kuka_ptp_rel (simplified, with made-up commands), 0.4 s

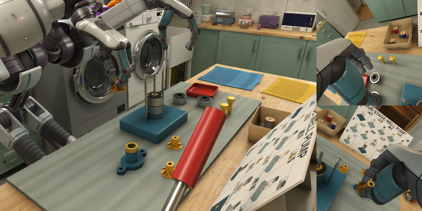R joints 153 67 -83 126 -102 96 -111, 638 -291 1124, 7 -1 -100, 97 -23 7, 8, tips 22 45 153, 35 71 154, 9 76 155. L joints 158 19 -89 94 83 -107 98, 736 -46 1179, 0 0 -100, -88 -48 0, 62, tips 22 -17 153, 34 -99 155, 9 -100 155. Torso joints 270. Camera 989 -890 1374, -32 84 -44, 93 36 1

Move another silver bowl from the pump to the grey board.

R: PTP_REL {A1 -4.19, A2 6.69, A3 -0.99, A4 4.22, A5 -3.23, A6 -3.91, A7 -1.58}
R: GRIP(0.0)
L: PTP_REL {A1 -1.42, A2 -0.79, A3 2.86, A4 1.70, A5 -1.06, A6 6.15, A7 -9.96}
L: GRIP(61.7)
SET_torso({t1 0.9})
